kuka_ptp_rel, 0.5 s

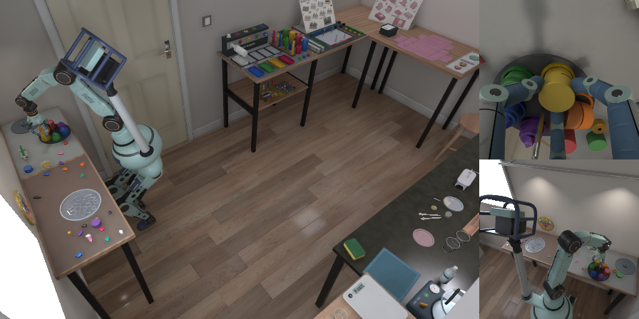R joints 35 9 109 8 53 30, 346 -238 61, 0 0 -100, 37 -93 1, 36, tips 0 -29 147, 21 12 145, -24 10 145. Torso joints 152. Base. Camera 294 1712 1411, -42 -56 -71, -80 59 1

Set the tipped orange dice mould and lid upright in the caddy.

PTP_REL {A1 -0.21, A2 0.32, A3 0.59, A4 0.04, A5 -0.92, A6 0.09}
GRIP(21.1)
